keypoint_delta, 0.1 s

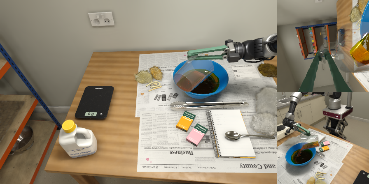R 160 524 652, -100 6 7, 7 100 7, 3. Camera 807, -8 74 67, 99 11 0

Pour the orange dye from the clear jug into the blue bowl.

R517505515501483502497475498
